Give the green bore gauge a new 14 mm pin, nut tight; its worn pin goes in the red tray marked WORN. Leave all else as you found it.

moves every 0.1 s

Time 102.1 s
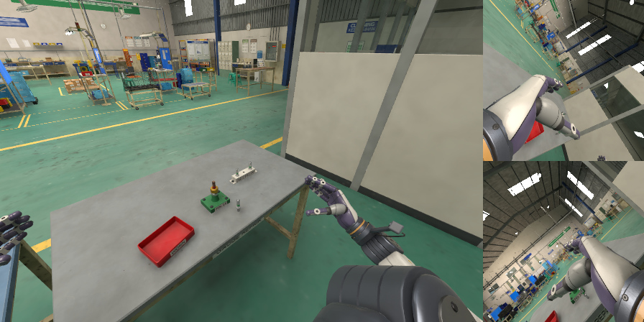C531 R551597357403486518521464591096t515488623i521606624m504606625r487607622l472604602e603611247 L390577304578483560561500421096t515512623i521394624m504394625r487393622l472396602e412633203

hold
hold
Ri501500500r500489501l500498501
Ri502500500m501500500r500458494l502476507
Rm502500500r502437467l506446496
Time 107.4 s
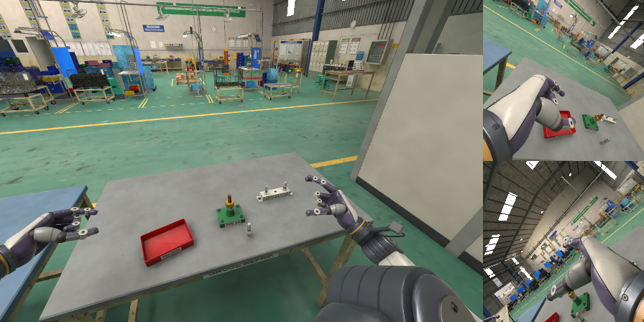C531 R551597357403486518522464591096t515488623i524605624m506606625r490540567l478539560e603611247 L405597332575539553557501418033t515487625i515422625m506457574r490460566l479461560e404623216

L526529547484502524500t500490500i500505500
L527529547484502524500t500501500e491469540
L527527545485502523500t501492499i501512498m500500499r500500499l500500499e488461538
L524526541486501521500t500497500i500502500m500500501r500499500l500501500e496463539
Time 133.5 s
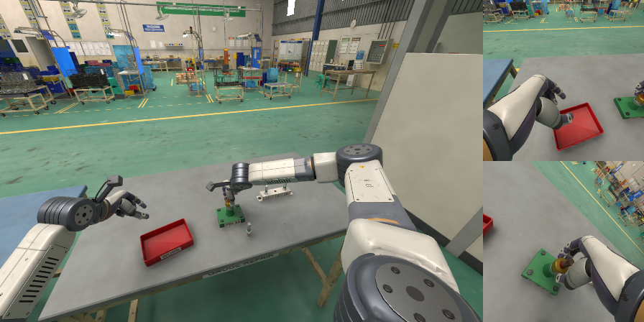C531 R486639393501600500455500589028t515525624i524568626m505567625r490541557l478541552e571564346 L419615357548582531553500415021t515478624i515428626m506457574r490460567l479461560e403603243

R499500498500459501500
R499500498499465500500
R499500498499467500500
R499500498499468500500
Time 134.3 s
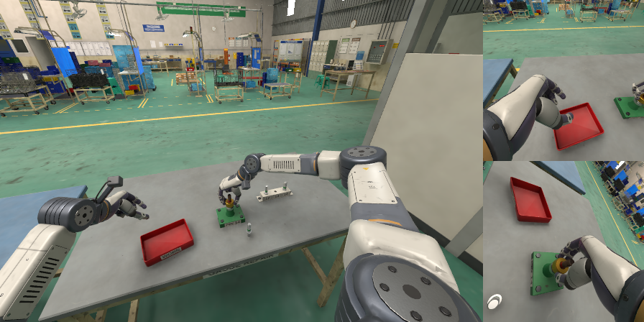C531 R486639394501600500402501522028t514525624i524568626m505567625r490542556l478542551e573565345 L419615357548582531553500415021t515478624i515428626m506457574r490460567l479461560e403603243

R499500498500457500500e479526506
R500500498499451500500
R500500499499444500500t505525492i497485495m501488495r500501500
R500500499499438500500
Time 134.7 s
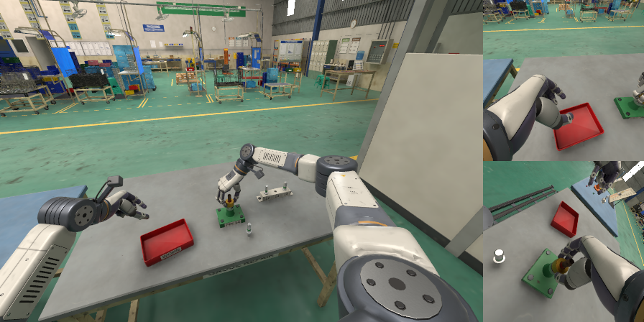C531 R486639394500600500414500449028t515525624i524568625m506567625r490542556l478542551e560574349 L419615357548582531553500415021t515478624i515428626m506457574r490460567l479461560e403603243

R500501498500436500500e424505512
R501501498500436499500
R501500499500435499500
R501500499500438499500
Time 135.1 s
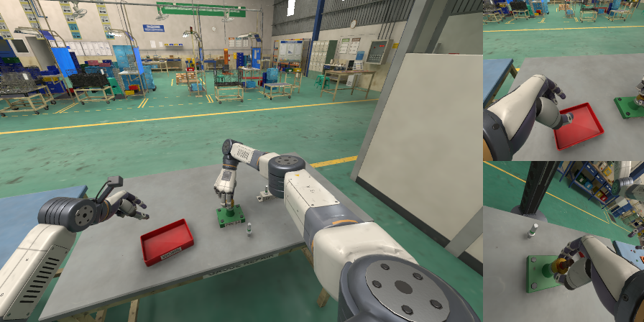C531 R486639393498600500485499401028t516524624i523568625m506566625r490543556l478542551e529575351 L419615357548582531553500415021t515478624i515428626m506457574r490460567l479461560e403603243

R501500499500451498500t503526492i499486496m499490496
R502500499501465498500
R502500500501481499500
hold
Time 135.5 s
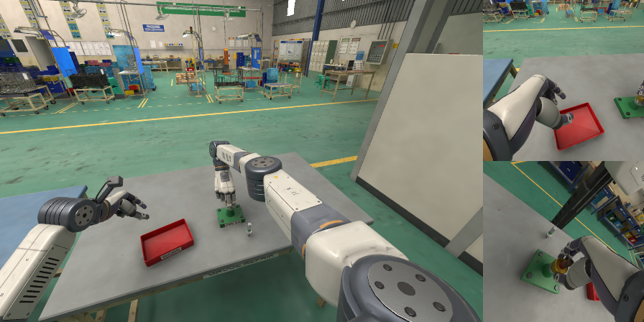C531 R486639393499600499526500404028t516524624i524567625m505566624r490543556l478542551e514575348 L419615357548582531553500415021t515478624i515428626m506457574r490460567l479461560e403603243

hold
R501500500500500498500
hold
Rt501526492
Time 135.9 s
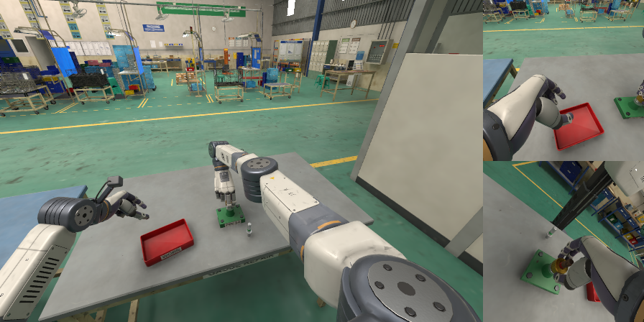C531 R486639393500600499527499404028t517524624i524567625m505566624r490543556l478542551e511575347 L419615357548582531553500415021t515478624i515428626m506457574r490460567l479461560e403603243

Rt500525493m500492497
R502500500t500512498i499494499m500496499
R502500500501501500500t501500500i500501500m500501500
R501500500501508500500t501498500i500503500m500502500
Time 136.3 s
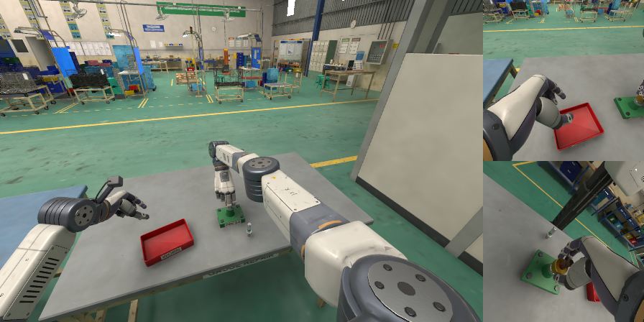C531 R486638393499600499526500403031t516521625i524568625m505567625r490543556l478542551e512575348 L419615357548582531553500415021t515478624i515428626m506457574r490460567l479461560e403603243

R501500501501519499500t501497500i500505500m500504500
R501501501500535499500t500496500i500506500m500507500r500499502l500499502e529498507
R502501502500550500500r500497503l500498503
R502500501500561500500t499499500r500498506l501497504
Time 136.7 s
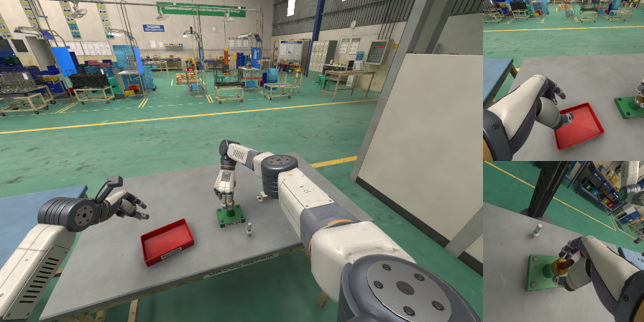C531 R486639393501600500474500403042t516518625i524574625m505573625r490540559l478540554e525575351 L419615357548582531553500415021t515478624i515428626m506457574r490460567l479461560e403603243

R502498501500564501500t499501500m501502501l501498503
R501498500500565501500r500500503l501499503e587497493
R500498500501565501500r500500502
R499499499500561501500r500500502l501500502
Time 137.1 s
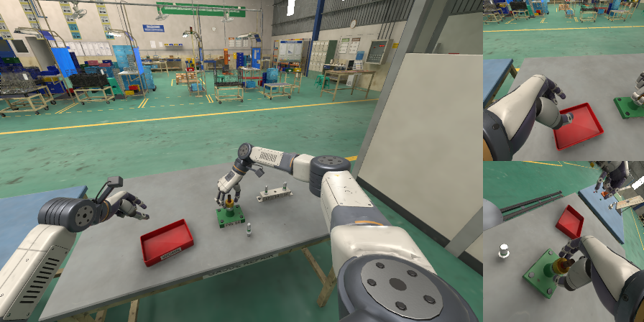C531 R486639393502600500409502459041t515519625i524575625m506575626r490540563l479538557e556574350 L419615357548582531553500415021t515478624i515428626m506457574r490460567l479461560e403603243

R499498499500555501500r500500502e551484486
R500499500501550501500r500500502l500500501
R500500500501544501500l500500501
R500500499501538501500
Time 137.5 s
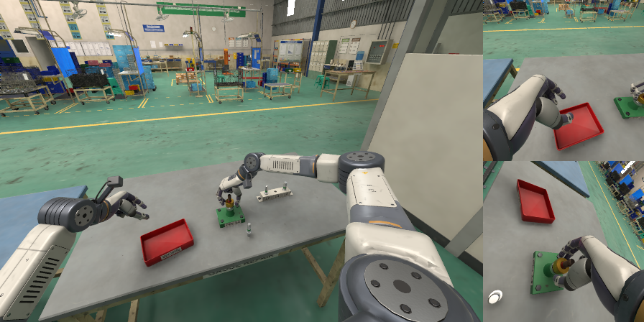C531 R486639393501600499401502517041t515519625i524575625m506575626r490540565l479538559e573568345 L419615357548582531553500415021t515478624i515428626m506457574r490460567l479461560e403603243

R500499500501535501500
R499499500501534501500e506491498
R499500499500534501500
R499500500500534501500
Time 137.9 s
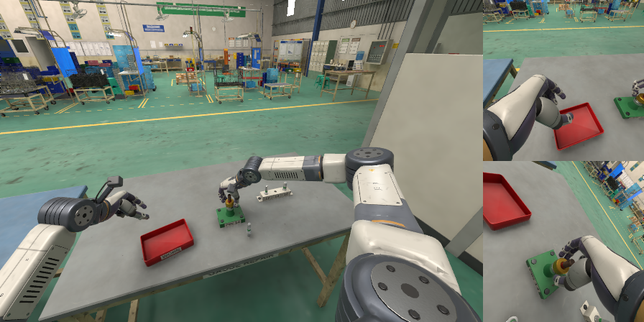C531 R486639393500600500423500564041t515519625i524575625m506575626r490540566l479538559e576565344 L419615357548582531553500415021t515478624i515428626m506457574r490460567l479461560e403603243

R500501500500534500500
R499500501500537500500
R499500501500545500500e480503509
R499499501500553500500
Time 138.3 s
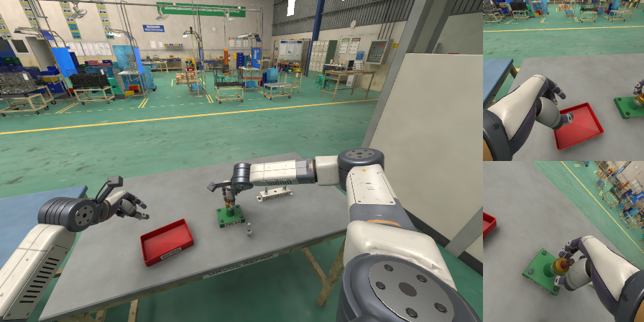C531 R486639393500600499469501595041t515519625i524575625m506575626r490540566l479538559e572567346 L419615358548582531553500415021t515478624i515428626m506457574r490460567l479461560e403603243

R499500500500559499500
R499500500500563499500e449507516
R500501500500564499500
R500500501500565499500
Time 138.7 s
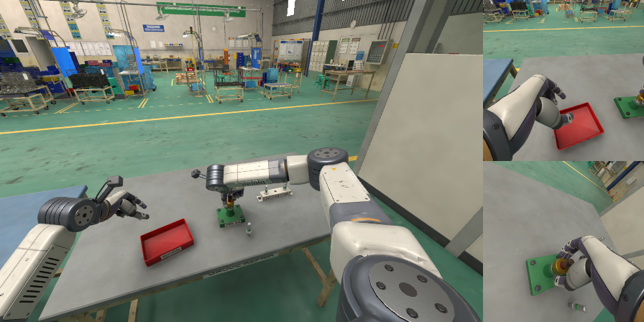C531 R486638394499600500541500591041t515519625i524575625m506575626r490540566l479538559e555569351 L419615357548582531553500415021t515478624i515428626m506457574r490460567l479461560e403603243

R500500500499565499500
R500500499499566499500e445512502
R500500499499566499500
R499501498499563499500
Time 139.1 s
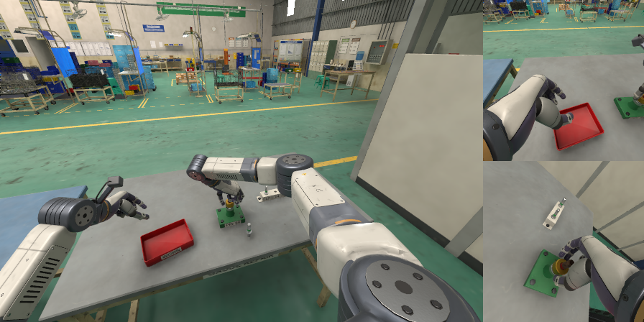C531 R486639394500600501599500514041t515519625i524575625m506575626r490540566l479538559e535575352 L419615358548582531553500415021t515478624i515428626m506457574r490460567l479461560e403603243

R499501498498550500500e465505496
R500500499499536500500e475497498
R501499500500520500500
hold
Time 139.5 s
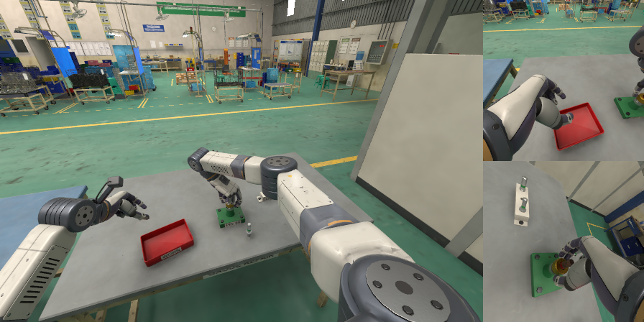C531 R486639393500600500596500471041t515519625i524575625m506575626r490540566l479538559e524575351 L419615357548582531553500415021t515478624i515428626m506457574r490460567l479461560e403603243

hold
hold
Rt500506500i499495500m500494500
hold
R500500500500499500500t500506500i500495500m500494500
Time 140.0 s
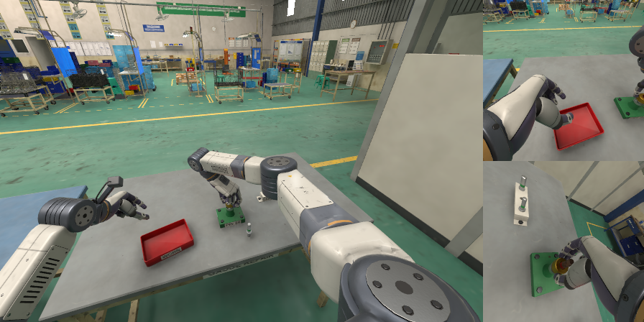C531 R486639393500600500596500471033t515523625i523570625m506570626r490540566l479538559e524576351 L419615357548582531553500415021t515478624i515428626m506457574r490460567l479461560e403603243

Rt500500499i500495500m500494500
R500500500500498500500t500502500i500499500m500499500
R500500501500496500500t501512498i499496499m500496498r500500499l500501499
R499500501500487500500t502522494i499492497m499492496r500500497l501501498
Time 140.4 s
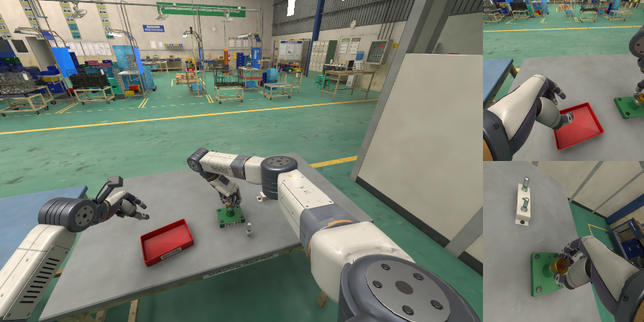C531 R486639393500600500597500475030t515524625i523569625m506568626r490540565l479539558e524575351 L419615358548582531553500415021t515478624i515428626m506457574r490460567l479461560e403603243

R500500500500476500500t502528491i499488497m499488495l501500497
R500500500500459500500t502526492i499487497m500487495r500500497l501500497e525489505
R501500501500446500500r500500497
R501500501500437500500i498486496r500500497l500500498
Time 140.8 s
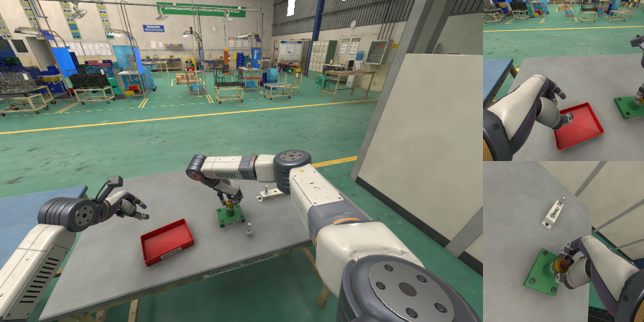C531 R486639393500600500597500524028t515525624i524569625m506568625r490540561l479539555e533572352 L419615358548582531553500415021t515478624i515428626m506457574r490460567l479461560e403603243

R500500501500436500500r500500497l500500498
R500500501500436500500e552486497
R500500501500437500500i498488497r500501498l500501498
R499500500500436501500
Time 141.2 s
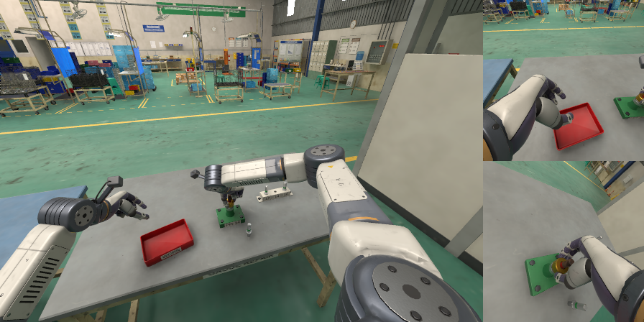C531 R486639394501600500534500594028t515525624i523569625m506568625r490540558l479540553e553567352 L419615358548582531553500415021t515478624i515428626m506457574r490460567l479461560e403603243

R499500500500436501500e553492486
R499500500500440501500r500501498l500501499
R499500500500444500500e536489487
R499500499500451500500
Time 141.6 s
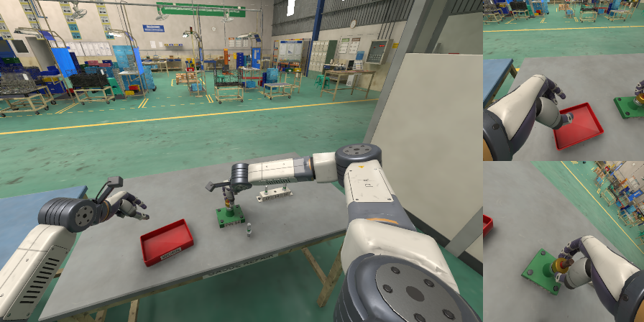C531 R486639393501600500455501589028t515525624i523569625m506568625r490541556l478541551e570564346 L419615357548582531553500415021t515478624i515428626m506457574r490460567l479461560e403603243

R499500499500459501500i499487496r499502499l500501499
R499500499500464501500
R499500499499467501500
R499500499499468500500
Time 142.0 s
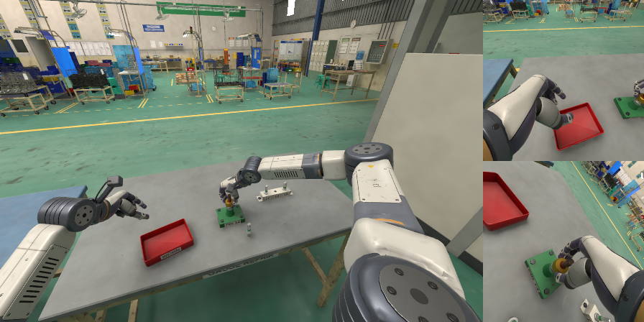C531 R486638393500600500418501558028t515525624i524569625m506568625r490543556l478542551e575562344 L419615357548582531553500415021t515478624i515428626m506457574r490460567l479461560e403603243

R499500499500468500500
R499500499500467500500
R499499499500467500500
R499499499500462501500e487520504
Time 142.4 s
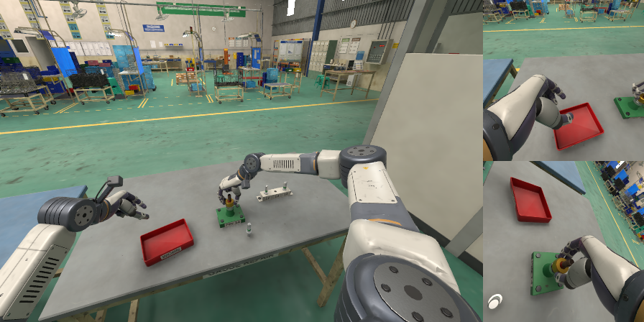C531 R486638394501600500401501516028t515525624i524569625m506568625r490543556l478542551e573565345 L419615357548582531553500415021t515478624i515428626m506457574r490460567l479461560e403603243

R499499499500456501500e477528507
R500500499500451501500
R500500499500444500500
R499500499500439500500
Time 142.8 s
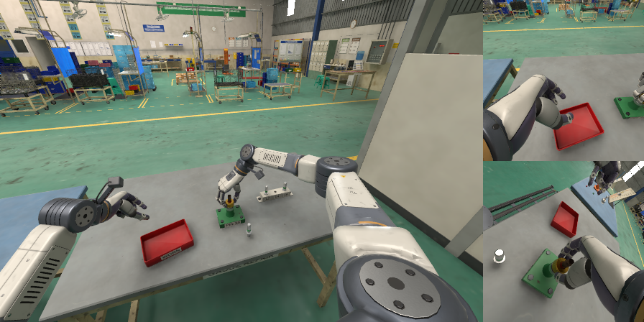C531 R486639394500600500414500449028t515525624i524568625m506568625r490543556l478542551e560574349 L419616357548582531553500415021t515478624i515428626m506457574r490460567l479461560e403603243

R499500499500436499500e423504512
R500500499500435499500
R500500499500435499500
R500500499500438499500
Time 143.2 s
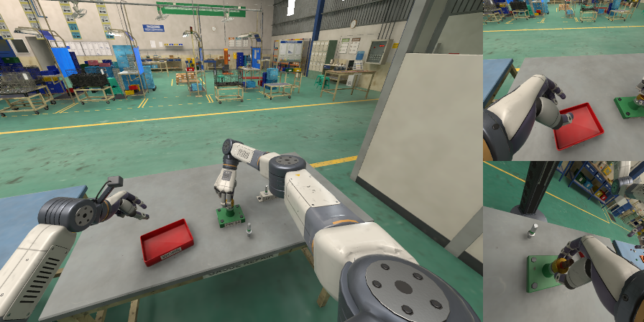C531 R486638394499600500484500401028t515525625i524568625m506567625r490543556l478542551e529575351 L419615357548582531553500415021t515478624i515428626m506457574r490460567l479461560e403603243

R500500499500450498500
R501500499500465498500
R501500499500481498500
R501500500501492499500
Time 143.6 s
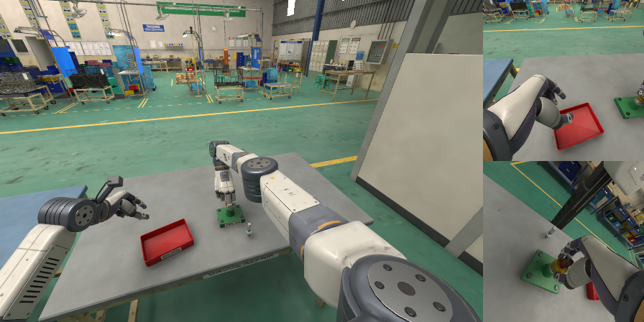C531 R486638393499600499526499403028t516524625i524568625m507567625r490543556l478542551e511575347 L419615357548582531553500415021t515478624i515428626m506457574r490460567l479461560e403603243

hold
hold
Ri498488497m499490496
R501500500t500513497i499494499m500495498
R501500500500503499500t500499500i500501500m501500500
